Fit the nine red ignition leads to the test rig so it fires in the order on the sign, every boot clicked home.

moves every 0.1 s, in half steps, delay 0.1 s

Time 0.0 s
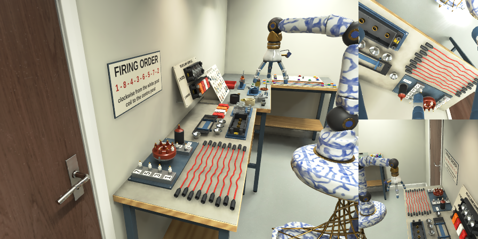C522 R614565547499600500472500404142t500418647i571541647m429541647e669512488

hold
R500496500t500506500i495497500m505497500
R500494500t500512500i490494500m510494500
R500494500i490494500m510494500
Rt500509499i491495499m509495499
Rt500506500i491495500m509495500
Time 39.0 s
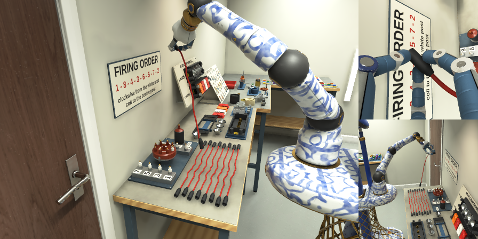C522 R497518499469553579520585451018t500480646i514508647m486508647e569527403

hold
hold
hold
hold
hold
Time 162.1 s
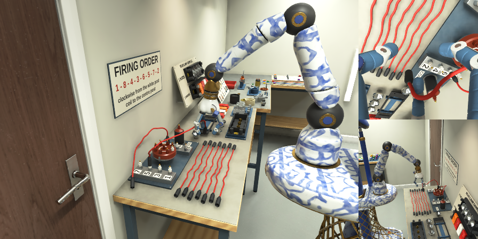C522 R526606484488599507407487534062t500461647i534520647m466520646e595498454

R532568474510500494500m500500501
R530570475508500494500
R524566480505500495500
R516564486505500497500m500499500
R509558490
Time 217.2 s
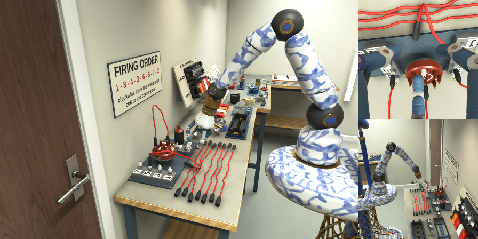C522 R515620484470595511423483438053t500465646i530517646m470517647e583502450

R477542479516474486500
R479552492509486492500
R484556499
R488554507
R489548509
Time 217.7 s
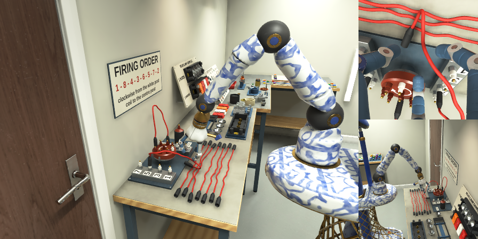C522 R509631479478596518436500423053t500465646i530517646m470517647e571511443

R491544510
R493540510
R493536510
R493532510
R495524511
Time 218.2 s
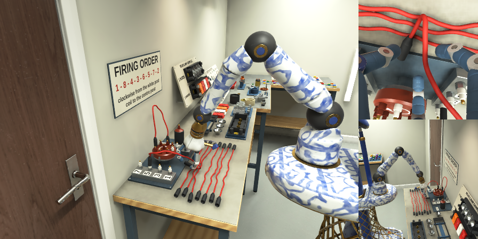C522 R507642482478596518436500423053t500465646i530517646m470517647e563518447

R498516508
hold
hold
hold
Ri492495500m509495500
Ri489494502m511493502
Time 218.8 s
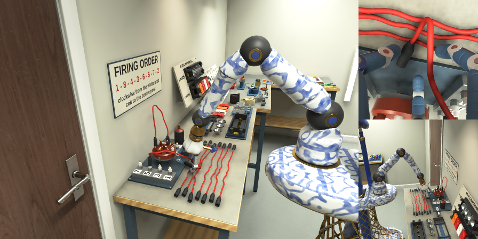C522 R506646483478596518436500423053t500465646i530517646m470517647e561521449

Ri489494502m511493502
Ri487493500m513492500
Ri489493498m511494498
hold
hold
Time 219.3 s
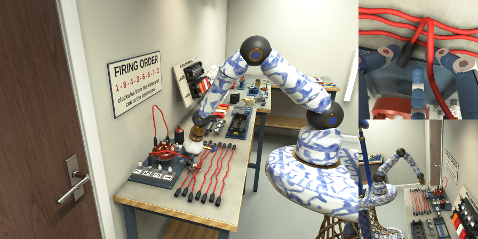C522 R506646483478596518436500423029t500465646i515509648m485508648e561521449

Ri498499500
hold
hold
R499504504501498502500
R498508506
R498512508
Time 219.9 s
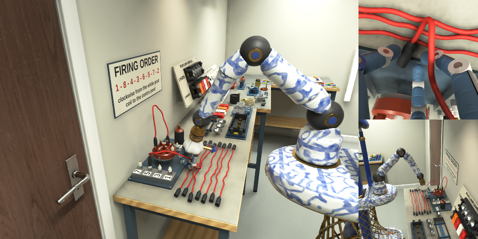C522 R506647484477595519437500423023t500465646i510506647m489506646e561521449

R495512509499498502500
R498512508
R498508506
R499504502
R500502500
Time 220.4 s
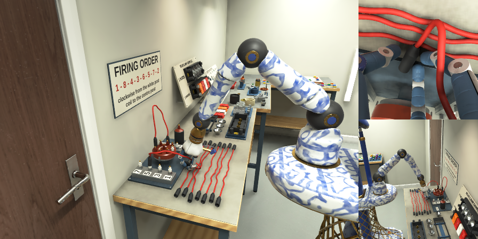C522 R505649485476595518437499422023t500465646i510506647m489506646e559523452

hold
hold
Rt500509500
Rt500514500
hold
Rt500507500
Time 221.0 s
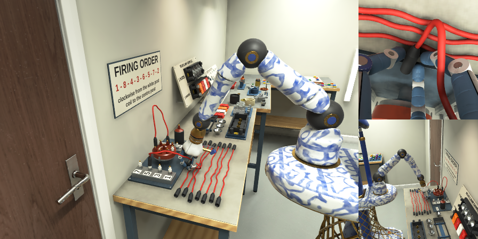C522 R505650485476595518437499422017t500474647i510506647m489507646e559523452

Rt500507500m501498500
Rt500509499m502497500
Rt500511498i499498499m503495500
Rt500511497m503494500
Rt500511495i499495498m503492498
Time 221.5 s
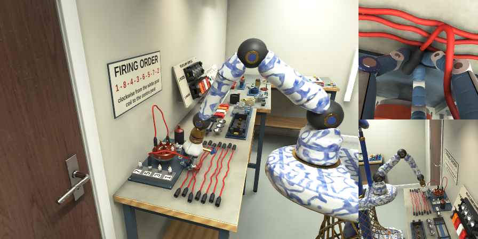C522 R505649485476595518437499422015t500479648i510508647m490508648e559523452

Rt500510494i499494498m503491497
hold
hold
R504492501501500496500
R508482502502502492500
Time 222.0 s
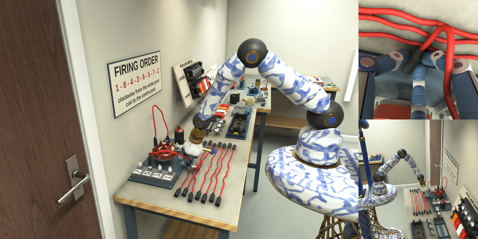C522 R505649485476595519437499422014t500479647i510506647m490507648e559523452

R512468501502504486500
R521462506500504477500
R536464512501506467500
R550472521504510457500
R561480528506512450500e477528471
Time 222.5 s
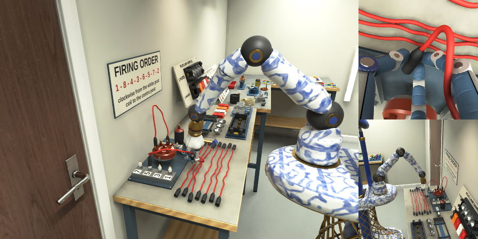C522 R512642487496598520435513425014t500479647i510506647m490507648e561521447

R568486532508514444500
R573488535509514440500
R573488535506514441500
R568492532507512448500
R563494528506510456500
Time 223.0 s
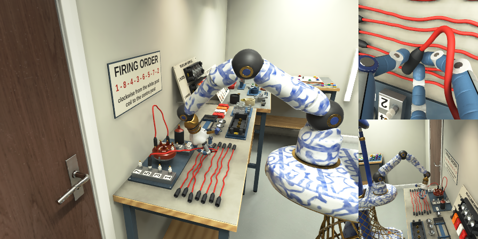C522 R531638496544587523441547434014t500479647i510507647m490507648e554530443

R550498522505508468500
R541500518502504480500
R533502516501502488500
R532502513502502492500
R530504513502502494500
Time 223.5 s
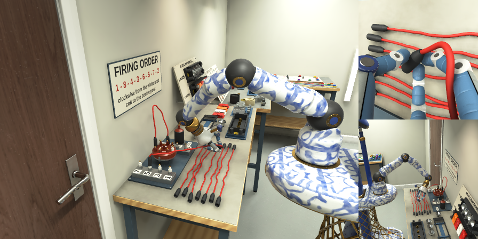C522 R543637501563574523450561439014t500479647i509507646m489507648e549538446

R530504511500500494500
R524502509
R515500506501500498500
R507500504
Rt500496502i500502501m503498497
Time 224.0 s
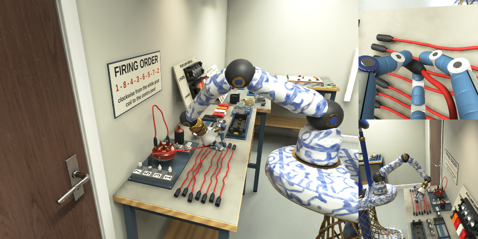C522 R548637503566572523452563439012t500483645i510503646m487507649e549538447

Rt500491504i500505502m505497495
Rt500488505i500507502m506496494
Rt500490503i500502500m507495493
Rt500499500i500499499m501499499
Rt500505498m498501502
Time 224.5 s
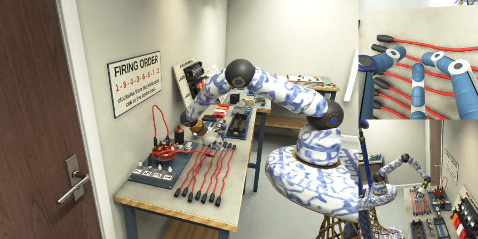C522 R549638503566572523452563439016t500471649i510508647m494503642e549538447

Rt500507498m496502505
Rt500505498m497502503
Rt500503499
hold
hold
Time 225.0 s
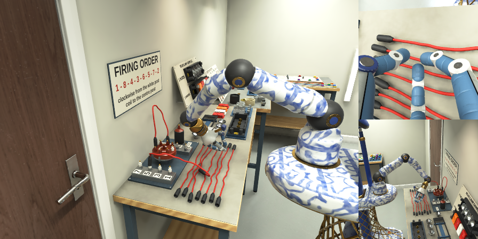C522 R548638503566572523452563439014t500478647i510506646m490506646e549538447

R500492494501500504500i508504500m492505500
R498482487502502513500t500495500i513507500m487508500
R488468476506506524500t500489500i517509500m483510500
R479460463509508536500t500487500i515508501m485508501
R467460449510510544500i510506500m490505500
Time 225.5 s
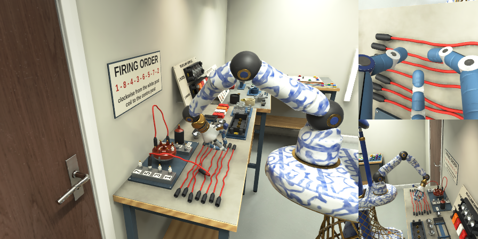C522 R547633500557579523443559442037t500472647i522513646m477513646e553532444

R457464438509510548500m495503500e561426453
R449476429508512552500e562438451
R445486424506512552500
R444496420504512551500
R444504420505512549500
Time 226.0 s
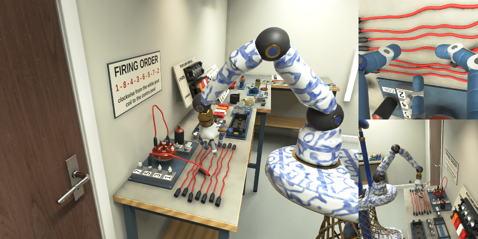C522 R534628482520594526417531453053t500465647i530517646m470517647e568515433

R449508425504512545500
R457510434502510538500
R468510451501506527500
R478506469499504518500
R488502484499502510500
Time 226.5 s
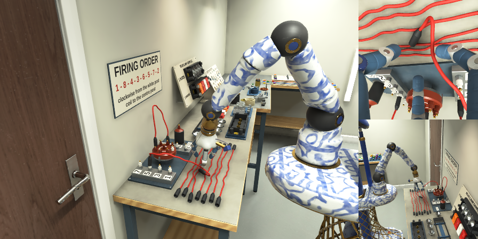C522 R522630466491596528408503461053t500465647i530518646m470517647e575511423

hold
hold
hold
R500518506
R499536512
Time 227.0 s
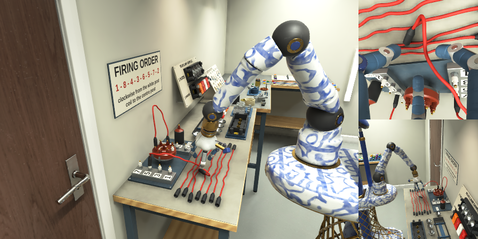C522 R520630464488595527408500461053t500465647i530518646m470517647e576510422

R496552515500498500500
R495556517
R498552516501498502500
R498544514
R498526508
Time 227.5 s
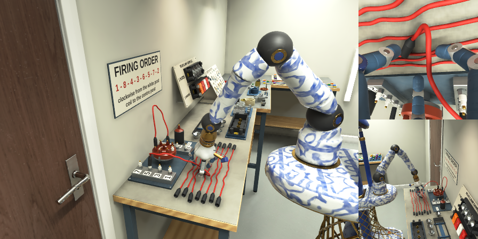C522 R519643468487595528408499460053t500465647i530518646m470517647e567517425

hold
hold
hold
Ri489493502m512493502
Rm511494503
Ri489493502m512493502
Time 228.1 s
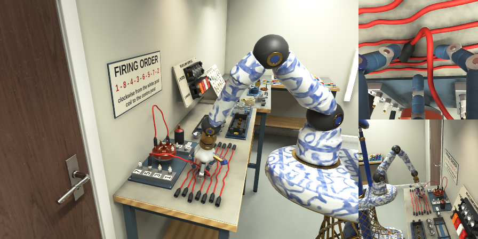C522 R519645469487595528408499460047t500465647i526515648m474515648e565519426

Ri486492499m514492498
Ri490494498
hold
Rm503498499
hold
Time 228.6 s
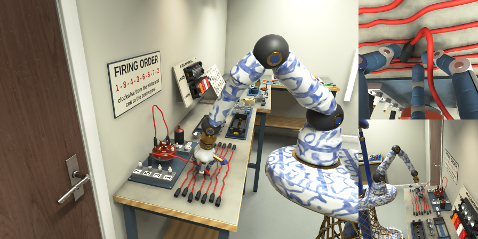C522 R519645469487595528408499460023t500465647i511506647m490506647e565519426

hold
R501506504
R502514509
R501518511
R500518508
R500516506
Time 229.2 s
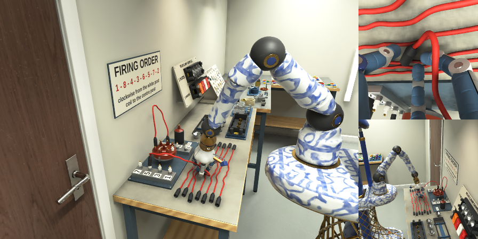C522 R519648470487595528408499460023t500465647i511506647m490506647e563521427

R501512504
R501506502
hold
hold
hold
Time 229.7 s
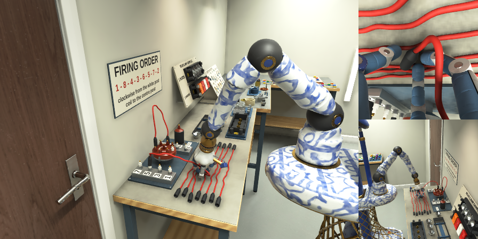C522 R519650471487595528408499460023t500466646i511506647m490506647e561522428

Rt500515500
hold
hold
hold
Ri499499500
Rt500510498
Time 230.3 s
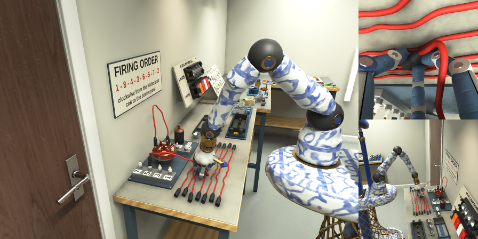C522 R520650471488595528408500460016t500476648i511507647m490506647e562522428

Rt500514496i498498500
Rt500518494i498497499m501499499
Rt500519493i498496499
Rt500519492i498493498m501496498
Rt500518491i498489496m501493497
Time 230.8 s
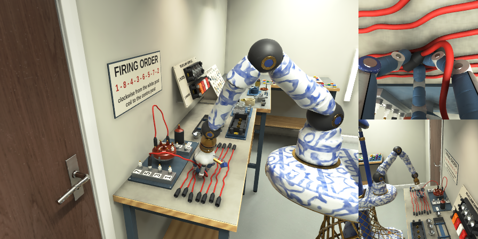C522 R519650471487595528408500460014t500481647i510509648m490509647e562522428

hold
hold
R498496499t500498500i500495499m501496500
R498490499t500496500i500492499m501493501
R498478499498500499500t500495499i500489497m501490500
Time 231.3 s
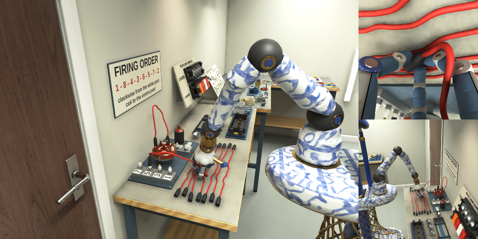C522 R519650471487595528408499460014t500482647i510509647m489509646e562522428

R496468499494500498500t500499498i498488497m502489500
R490466497486504498500t500505497i497491497m502492499
R487468496478506496500t500513496i496496498m501496499
R481470495470508496500e510480567
R479472494464510494500e506488573
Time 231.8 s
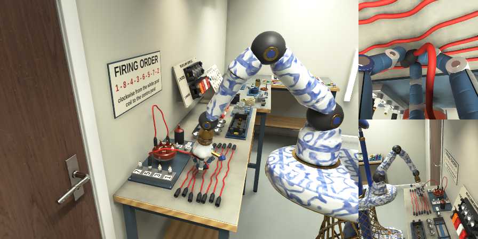C522 R518643470489597520407498462015t500473647i511501646m491501648e565517434

R477474493462510493500t500508499i500505500m500504498
R476474495462510495500t500512498i500506500m499507497
R476474495460510495500t500516497i500507501m497509498
R476476495460510493500t500516495i499504500m497505497
R477478493461510491500t500513495i499498500m498499499
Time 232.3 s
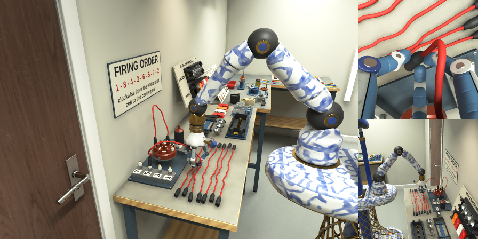C522 R512636468495599490404492472016t500482647i511511647m489511646e566516452

R477480493463510492500t500507495i498489498m500490500
R477482493463510492500
R477484493463510490500
R476486495463510490500
R479486494463508490500t500496500i499492498m503493500
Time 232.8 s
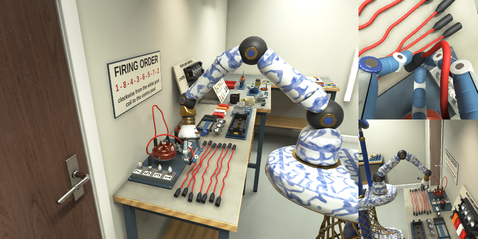C522 R507630466501591459402493483015t500483647i511510648m488509646e562523464

R481486495463508490500t500495500i499489497m504490500
R481486495467508491500i498487496m506488500
R484490498475506493500t500502498i497489496m505490499
R490494497485504496500t500509497i496495497m504493498
R496498499492502498500t500517494i495501497m501498496
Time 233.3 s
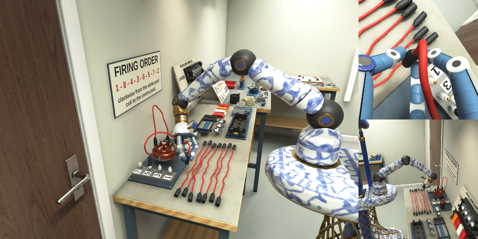C522 R502626464505575435400499491015t500473648i511500646m492502648e558534474

hold
hold
Rt500505499i500503501m499501499
Rt500507499i500502502m499501499
R498500499t500509498i501502503m498500499
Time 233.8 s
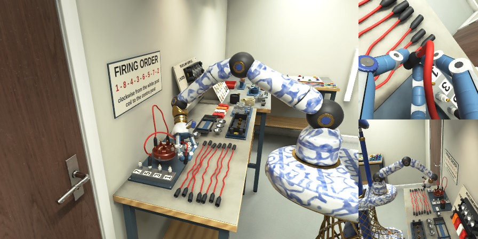C522 R501626464505573432400499492014t500478647i510506646m490506647e558536475

R487500501502504501500t500511497m499498499
R473500501504508501500t500511496i499497501m499495499
R458498503506510500500t500510496i498493499m500492500
R447498504506512500500
R443500504508512500500
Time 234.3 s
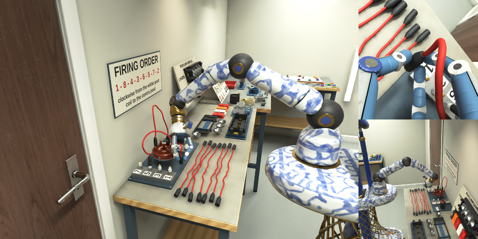C522 R496626464502575434400499496015t500482647i511510649m488509647e556538475

R446502506508512500500t500499499i499496496m502497499
R462506502506510500500t500498499i501495496m503495498
R479508502t500499497i503494496m504493496
R492506500t500503496i501494495m504492496
Rt500507496i499496497m503492497
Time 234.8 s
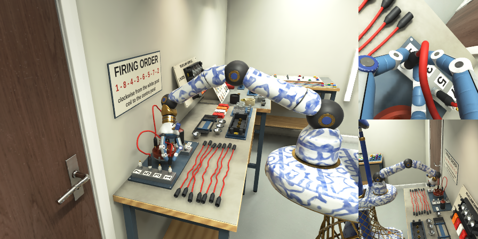C522 R484627465497578438400500504016t500477647i512505646m490506646e553544473

Rt500512496i496499499m502493498
R502500501
hold
hold
Rt500505501i498501502m499500500
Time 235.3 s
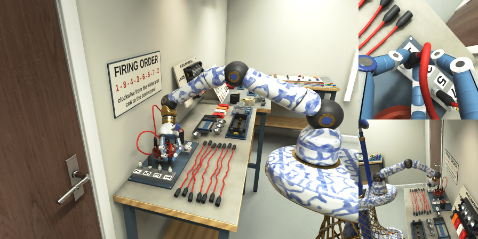C522 R484627465496578438400499505014t500478646i511505645m490506647e553544473

R500500500t500507501i497501503m499499500
R499508502502502501500t500509500i495500502m499499500
R501514504504502499500t500511499i495498501m499496500
R501516504t500511496i496495498m501494499
R499516502t500510494i497492496m502492498
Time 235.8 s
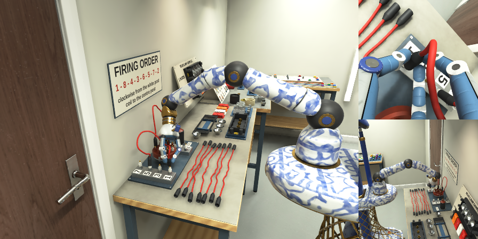C522 R484629465496579439400499506015t500481649i509509649m488508648e552544473

R500518500
R500514500
Rt500500497i502496496m503498498
R500506500i503495496m503497497
Rt500502496i504495496m503496497
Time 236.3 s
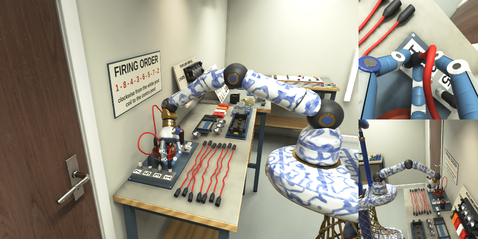C522 R484632465496579439400499506014t500480647i510507648m489507647e552546473

R500502500t500506496i501496497m502496498
Rt500510497i497498499m500496500
Rt500513498i494500501m498496501
hold
hold
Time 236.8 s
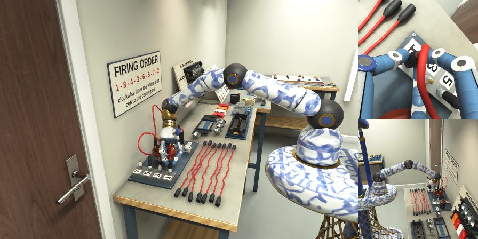C522 R484632465496579439400499506015t500479646i513505646m491507646e552546473

Rt500501500i498498500m499498500
Rt500501499i497496499m499497499
R499502502502500501500t500502499i496495498m499496499
R499502502513500499500t500505497i495494497m499495499e496486478
R497500503523498500500t500508496i495495496m498495499
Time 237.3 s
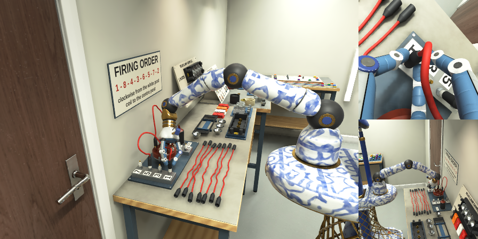C522 R484632465496579439400499506014t500478648i511506647m490506646e552546473

R497498503532498499500t500511495i495496496m498494500
R497498503536500498500
R498498499538500498500
R499498498538500498500t500503500i502500501m503504500
R499498498534500497500t500504500i504500502m505508499
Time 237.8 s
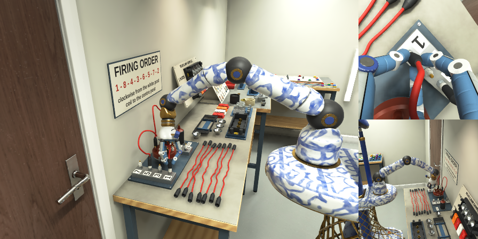C522 R484632466497592461400499505013t500479646i508506646m487502647e552538462

R499500498528500497500t500506501i505499503m507510499
R499500498516500501500t500508499i504498502m502503499
Rt500509498i501496501m498498500
Rt500508496i497495498m497495500
hold
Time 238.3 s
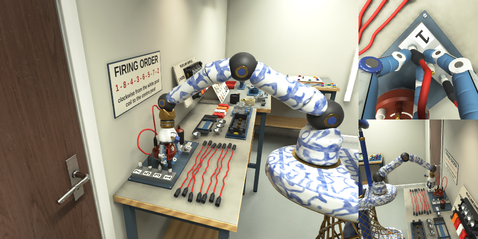C522 R484632466498598480400499505015t500482648i515507649m493509646e552534453

hold
R499492498506500502500t500498499
R499484496510500503500t500497499
R498478493513500506500t500497498
R499476496517500507500
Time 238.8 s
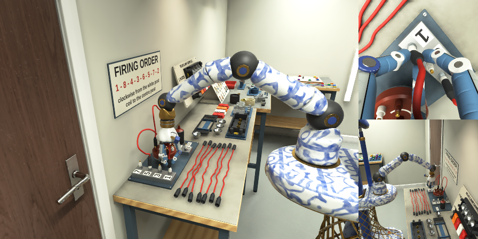C522 R484630466497598483400498505015t500479647i513505648m490506646e553532451

R501480498526502510500t500504498i497498498
R502490499534502512500t500508499i496499498
R504496499537502515500
R504498501539502515500
R504498501539502515500t500503500m500498500
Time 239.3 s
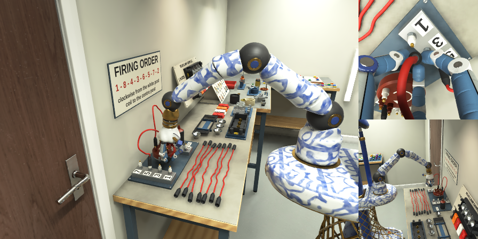C522 R484627466487599506401487504014t500480647i512506647m490507646e558525438

R502498499539502515500t500503500m500497501
R504498499539502515500t500504499m501496500
R504498499539502515500t500506498m501496500
R502498499537502515500t500507497i496498498m502496499
R501498498532500511500t500508495i496498497
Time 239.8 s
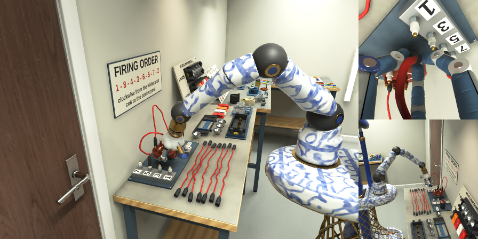C522 R485626467474589538404472499014t500479648i511506647m489506647e562525417

R500500500521500508500
hold
hold
Rt500500501m501501498
Rt500500502m502501497
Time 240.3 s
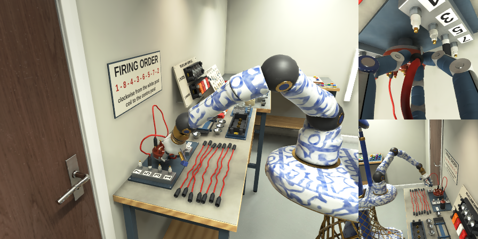C522 R485626467469580551406467495013t500481646i511507647m489505648e564531405

R500510500506500502500m502501496
R500524500511502505500t500503501
R501532498514502508500t500506499i496498498m502499499
R501530496514500508500t500507496i496498497m502498501
R503526497512500508500
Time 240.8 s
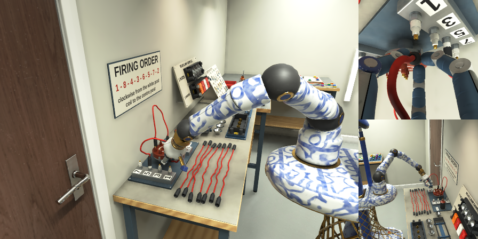C522 R484630467467576556407464494014t500479649i510507646m490507644e564537400

R504522495510500507500
R504516495510500507500t500501499m499498502
R503512497511500505500t500502498m498497502
hold
R501506498t500503498m502496500
